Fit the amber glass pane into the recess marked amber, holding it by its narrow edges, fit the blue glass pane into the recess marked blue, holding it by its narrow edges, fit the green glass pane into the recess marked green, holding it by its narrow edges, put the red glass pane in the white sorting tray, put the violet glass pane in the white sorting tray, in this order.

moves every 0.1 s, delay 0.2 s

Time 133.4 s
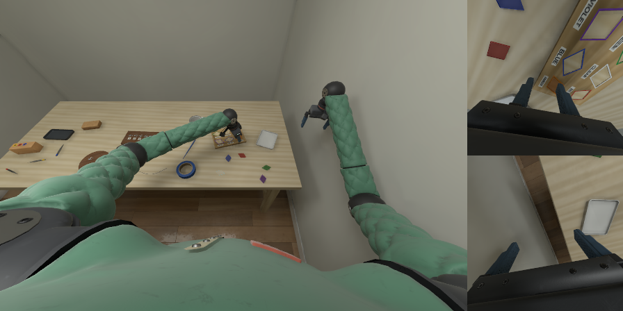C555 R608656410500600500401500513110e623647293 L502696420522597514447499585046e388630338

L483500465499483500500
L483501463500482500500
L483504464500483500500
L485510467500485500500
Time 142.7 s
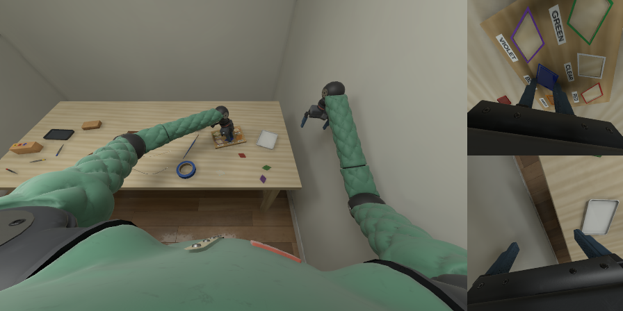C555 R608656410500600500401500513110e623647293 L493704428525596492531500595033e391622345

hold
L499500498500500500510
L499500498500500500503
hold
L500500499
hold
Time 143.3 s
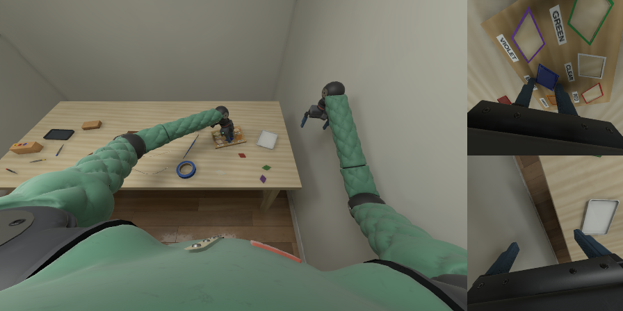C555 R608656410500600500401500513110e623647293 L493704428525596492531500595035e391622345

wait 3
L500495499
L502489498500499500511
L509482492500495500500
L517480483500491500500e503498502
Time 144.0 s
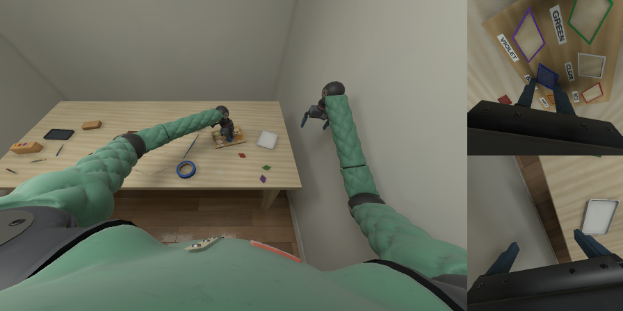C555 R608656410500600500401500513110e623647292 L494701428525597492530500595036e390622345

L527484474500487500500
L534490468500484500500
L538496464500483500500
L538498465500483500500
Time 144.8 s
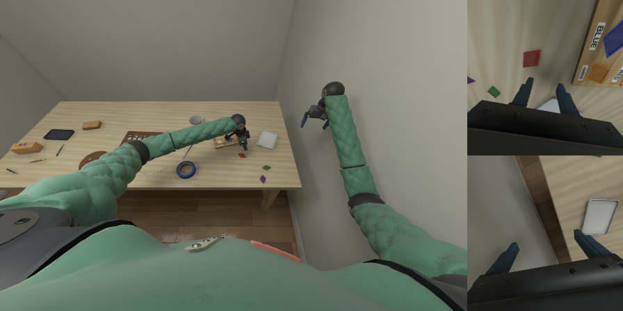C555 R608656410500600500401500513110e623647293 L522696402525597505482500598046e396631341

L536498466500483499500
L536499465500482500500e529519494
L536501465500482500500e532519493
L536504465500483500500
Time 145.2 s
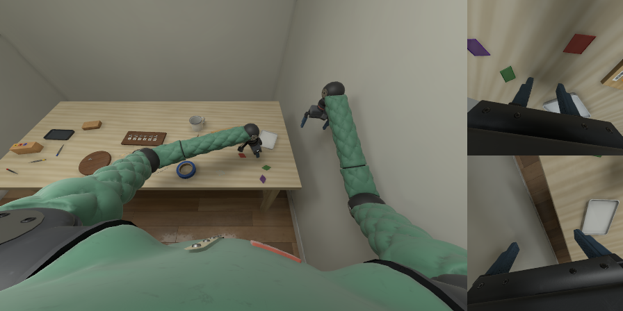C555 R608656410500600500401500513110e623647293 L538696388523597511457500590046e405638338

L529509472500486500500
L523513477500488500500
L511513488501492500500
L503511495
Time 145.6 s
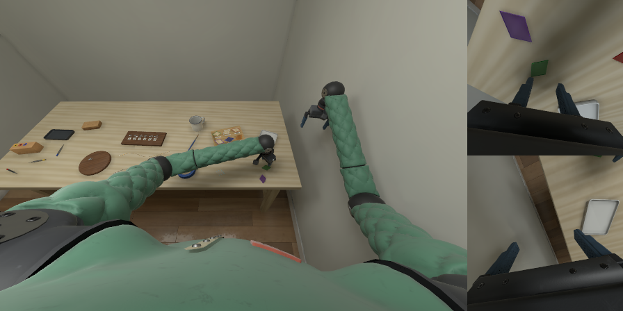C555 R608656410500600500401500513110e622647293 L549700378520597515441500581046e417647333

L498506499500499499500
hold
hold
L500498499
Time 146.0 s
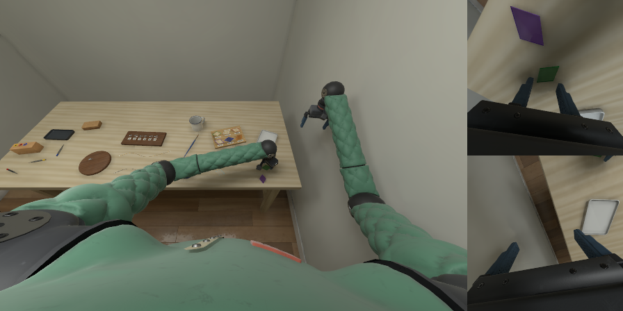C555 R608656410500600500401500513110e623647293 L550703377521597516438500579046e418649331

L500499499
L498502498
L497505497500501500500
L497506498
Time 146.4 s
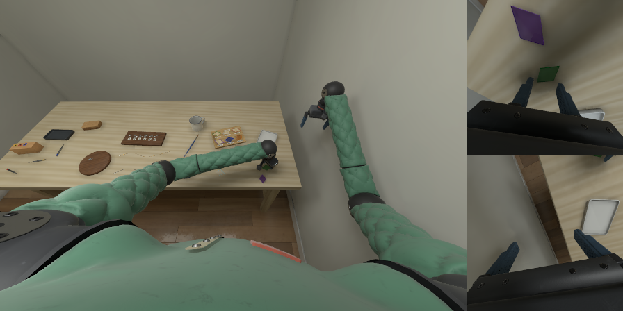C555 R608656410500600500401500513110e622647293 L550704376521597516438500579046e418649331

L498504499
L499503499
hold
L499500499
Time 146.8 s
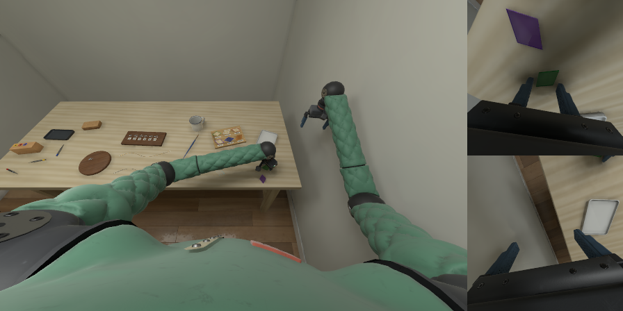C555 R608656410500600500401500513110e622647293 L550706376521597516439500579046e418650330

L499499499500500500483
hold
hold
hold
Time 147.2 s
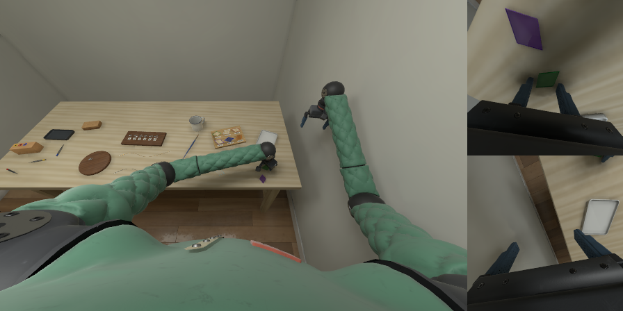C555 R608656410500600500401500513110e622647293 L550707376521597516439500579033e418650330

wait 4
L498498499
hold
L498499499
hold
hold
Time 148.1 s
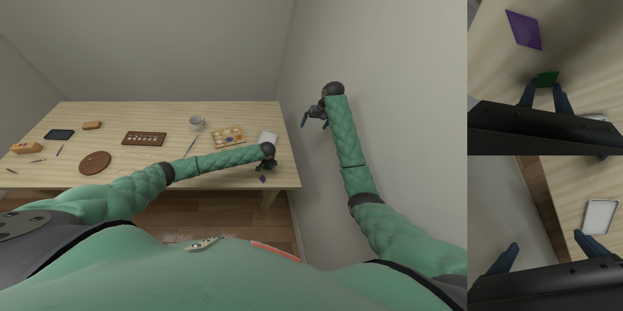C555 R608656410500600500401500513110e622647293 L550707376521597516439500579033e417650330

L499493499
L498487500
L494479504500499500500
L487473510500498500500
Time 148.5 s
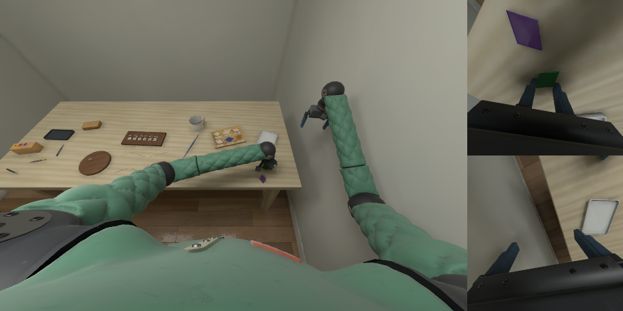C555 R608656410500600500401500513110e622647293 L549704376521597516439500579033e417649330

L476476520500498500500e485486512
L466483528500498500500
L460491533500497500500
L459496534500497500500
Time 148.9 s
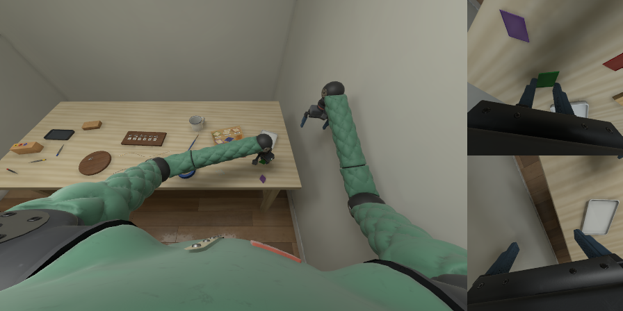C555 R608656410500600500401500513110e622647293 L540696384520597517437500577033e409644334

R499498499 L458498534500497500500
L459498533500497500500
L459498534501497500500
L460499534501497500500e483487505
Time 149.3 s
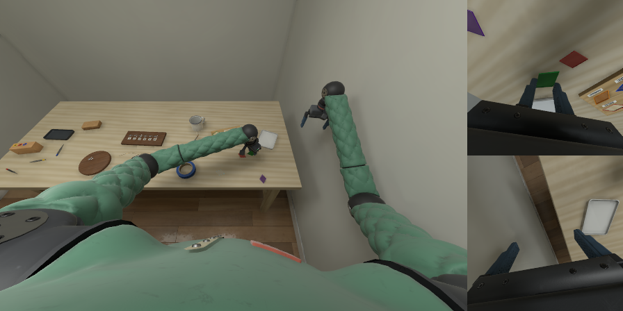C555 R608656410500600500401500513110e623647293 L523695399519597517433500574033e398640334

L459499534500497500500
L459498534500497500500
L460498533500497500500
L459498534501497500500
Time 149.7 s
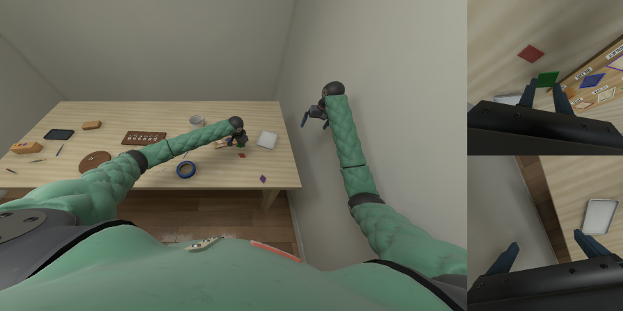C555 R608656410500600500401500513110e623647293 L506695414518597518430500571033e389635334

L460498533501497500500
L459498533500497500500
L459499534500497500500
L460500533500497500500e497489507
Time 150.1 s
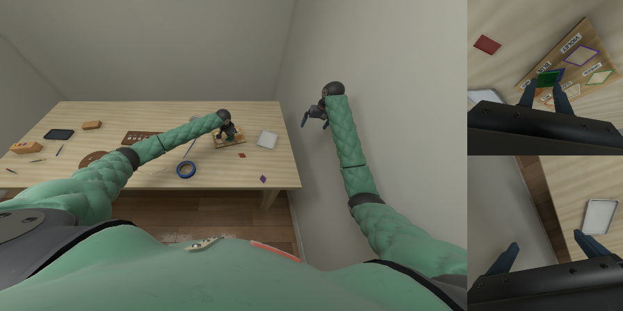C555 R608656410500600500401500513110e623647293 L488695429518597519427500568033e383630335

L464501530501497500500
L470502525501498500500
L479505517
L488505509
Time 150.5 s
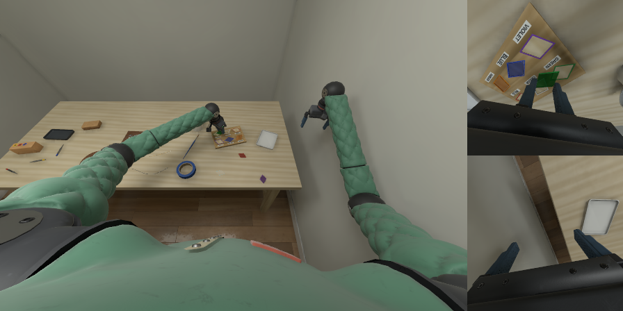C555 R608656410500600500401500513110e623647292 L472696443517597520424500565033e380627336

L495504503
L498502500
hold
hold
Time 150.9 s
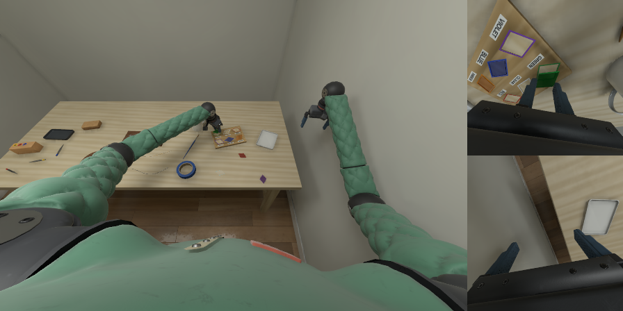C555 R608656410500600500401500513110e623647292 L469698445517596520424500565033e380627336

hold
hold
hold
L501498499
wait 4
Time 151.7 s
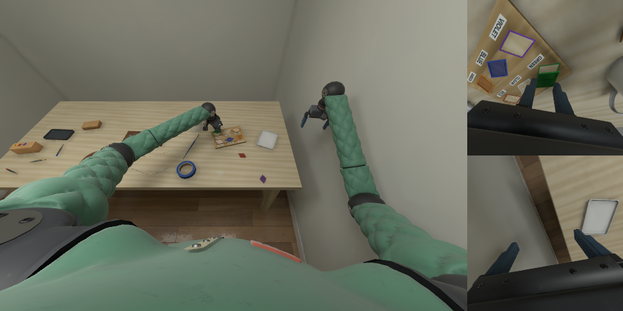C555 R608656410500600500401500513110e623647292 L470699445517596520424500565033e380627336

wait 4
L500502499500499500500
L499507499
L499509499
L500507499
L500504499
L500503499
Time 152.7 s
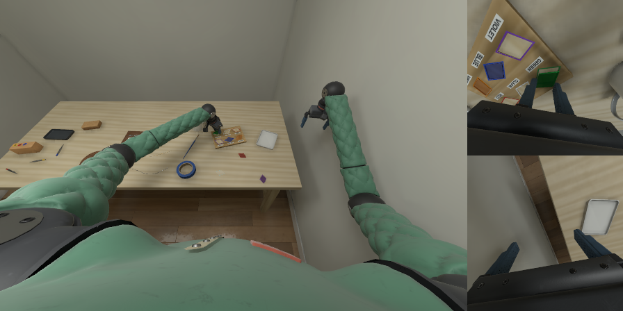C555 R608656410500600500401500513110e623647292 L469702445517597520424500565033e381628336

L500502499
L500501499
hold
hold
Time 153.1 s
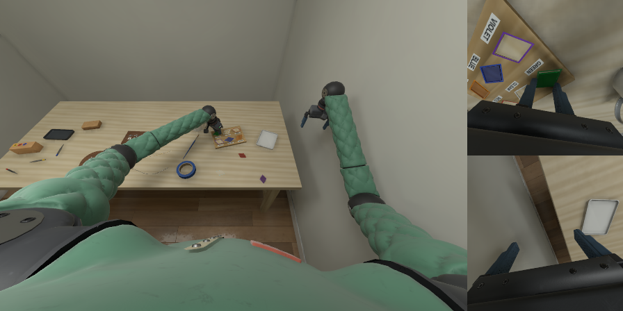C555 R608656410500600500401500513110e623647293 L470704445517596520424500565033e382629336

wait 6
L499498499
hold
hold
hold
hold
L500499499
hold
hold
hold
L500499499500500500510
L500499499500500500503
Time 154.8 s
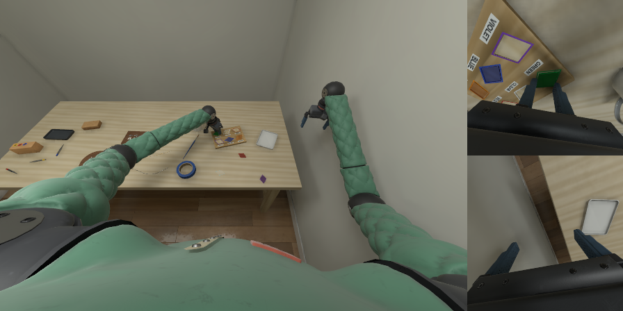C555 R608656410500600500401500513110e623647293 L469704445517597520424500565033e382629335

hold
hold
hold
hold
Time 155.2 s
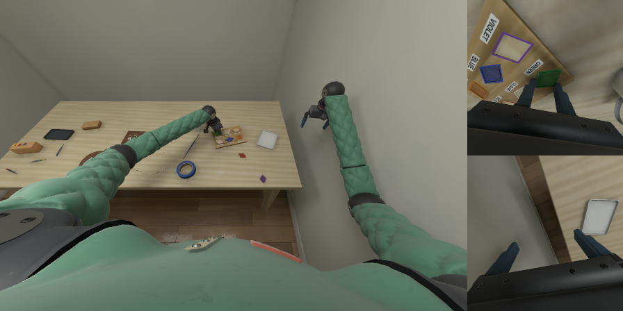C555 R608656410500600500401500513110e623647293 L469704445517597520424500565036e382629336

hold
L500495498
L501489497500501500510
L507483491499505501500
L514480483499509503500
L523484473498512504500
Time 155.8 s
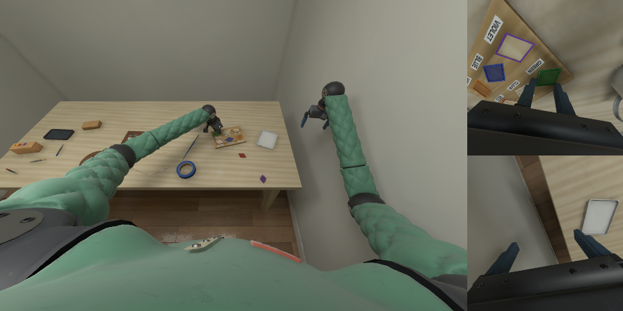C555 R608656410500600500401500513110e623647292 L471699442517597518427500568046e381627336

L530490465498515505500
L534495462497517505500e514500509
L532498463497516505500e516500510
L531499464497516505500e518501509
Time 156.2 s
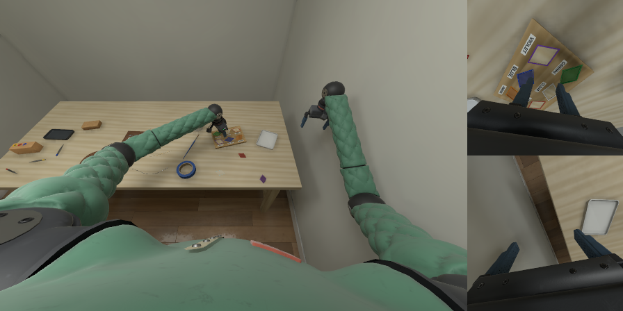C555 R608656410500600500401500513110e623647293 L482696430513598513442497581046e382626337

L531499464497517505500
L530499464497517505500
L531499462497517505500
L530501463497516505500
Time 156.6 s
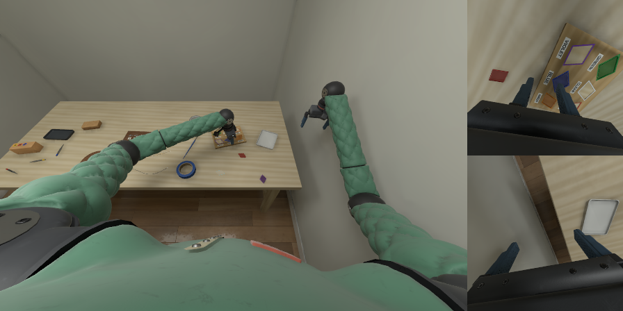C555 R608656410500600500401500513110e623647293 L496696415508599506464497593046e387627340

L531504463497516505500
L525510470498513504500
L519514478498511503500
L509514488499507502500
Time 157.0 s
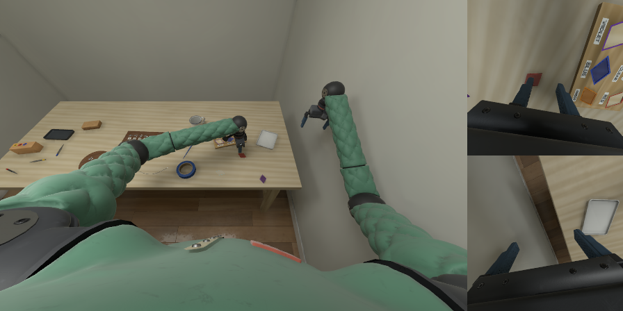C555 R608656410500600500401500513110e623647293 L509700399501600501488499599046e395629342

L502511495
L499505498500501500500
L499500499
hold
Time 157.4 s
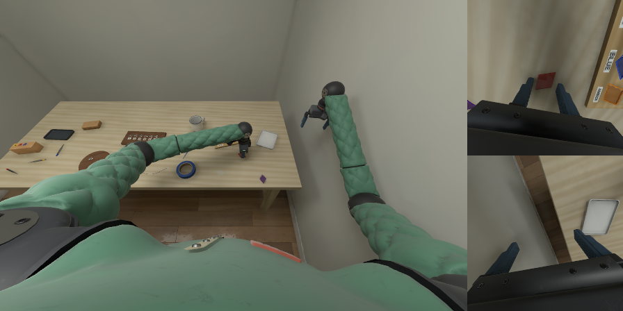C555 R608656410500600500401500513110e623647293 L511704397500600500493500600046e398630342

hold
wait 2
L498499499
hold
L498499500
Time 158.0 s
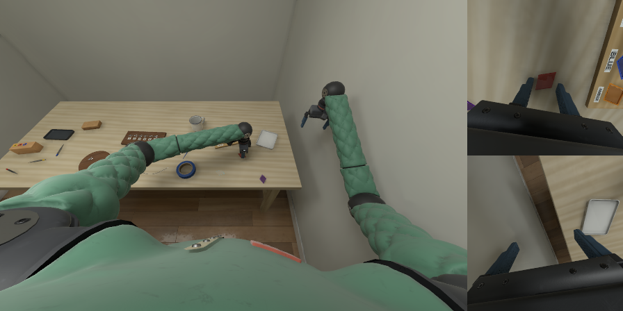C555 R608656410500600500401500513110e623647293 L511704397500600500493500600046e398630342

hold
hold
hold
L499502499
L498505499
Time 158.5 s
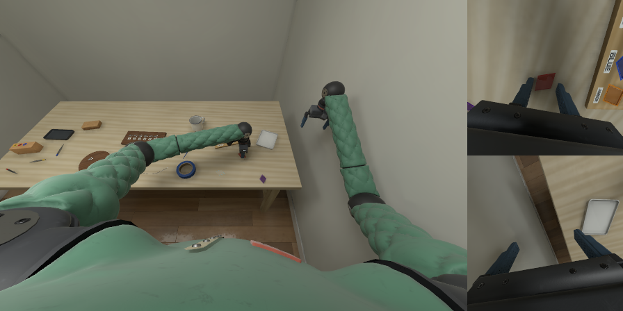C555 R608656410500600500401500513110e623647293 L511704397500600500493500600046e398630342

L498506499
L499504499
L499502499
L499501499
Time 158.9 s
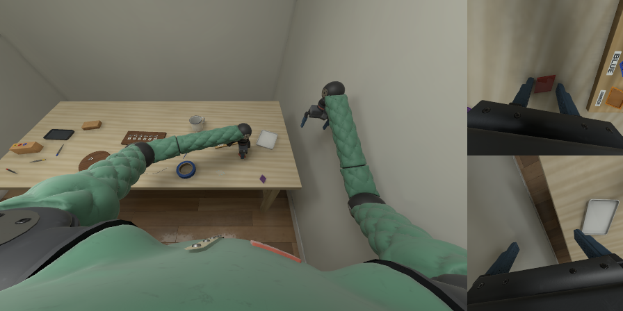C555 R608656410500600500401500513110e623647293 L510706397500600500493500600046e398631342

hold
L499499499500500500484
hold
hold
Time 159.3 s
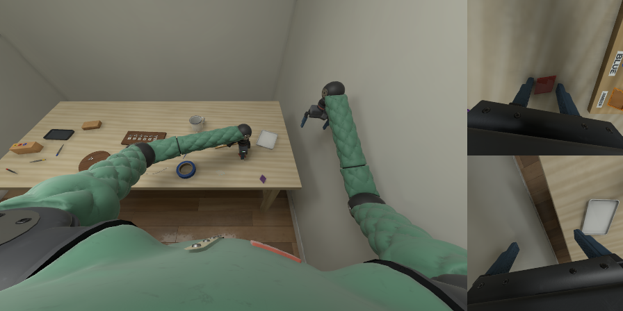C555 R608656410500600500401500513110e623647293 L510707397500600500493500600046e398631341

hold
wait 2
L499494499500500500496
L500488500500499500500
L505480503500495500500e508494508
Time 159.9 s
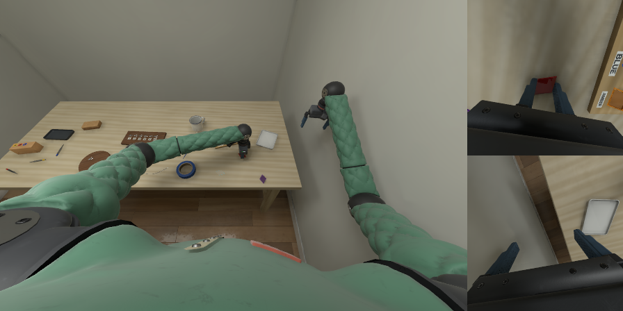C555 R608656410500600500401500513110e623647293 L510707397500600500493500600033e398631342

L513475507500491500500
L525477514500487500500
L533485520500484500500
L539492522500483500500
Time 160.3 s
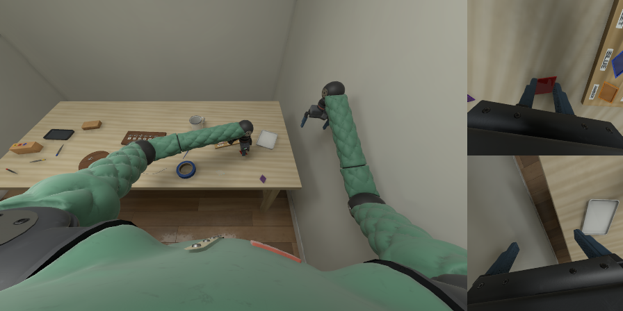C555 R608656410500600500401500513110e623647293 L516698401500600500480500598033e404629345

L539496523500483500500
L538497522501483500500
L537498523501482499500
L539501523501482499500
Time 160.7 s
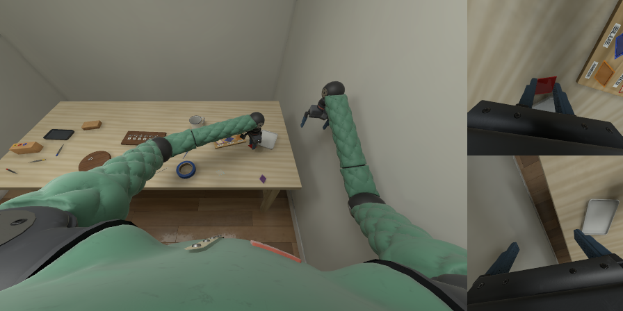C555 R608656410500600500401500513110e622647293 L531696410499600499459501591033e423630349

L538506523501483500500
L531513518501487500500e552494503
L520518512501491500500e541496500
L510516507e528498497
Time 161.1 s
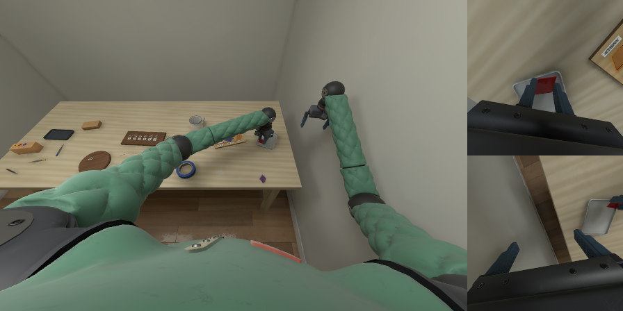C555 R608656410500600500401500513110e622647293 L547698420500600499437501578033e444629351

L502511502
L499506499501500499500
L498503499
hold
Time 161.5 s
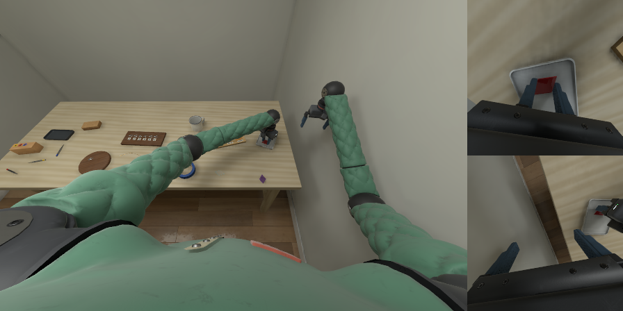C555 R607656410500600500401500513110e622647292 L551705423500600500433500574033e449630349

L499499499
hold
hold
L499498499500500500510
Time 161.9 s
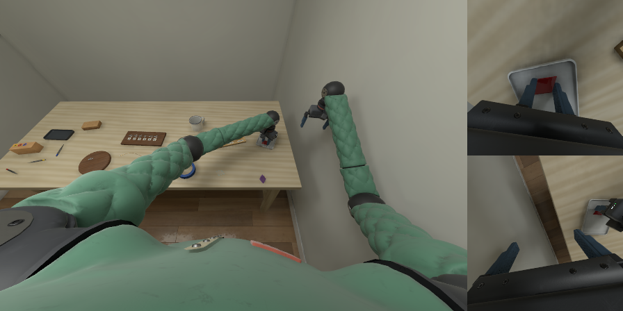C555 R608656410500600500401500513110e622647293 L551706423500600500433500574033e449630349

L499498499500500500507
hold
hold
hold
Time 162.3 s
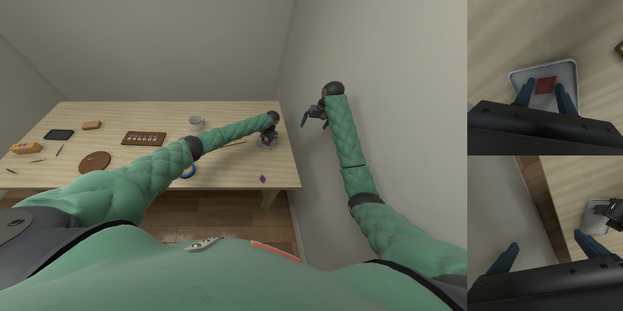C555 R608656410500600500401500513110e622647293 L551706423500600500433500574043e449630349

hold
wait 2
L498493499
L498487497500499500506
L497480490500498500500
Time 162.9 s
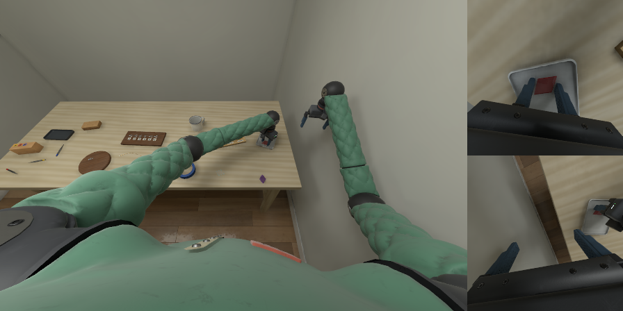C555 R608656410500600500401500513110e622647293 L551705423500600500433500574040e448630350

L496476479500497500500
L493480464500496500500
L491488453500495500500
L490495448500495500500e479516487
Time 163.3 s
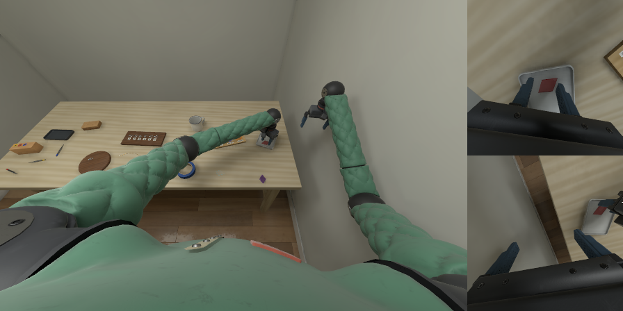C555 R608656410500600500401500513110e622647292 L550697414500600500430500571046e440632348

L490498446499495500500e480516486
L490500446499494500500e482517484
L490500445499494500500
L490499447500494500500
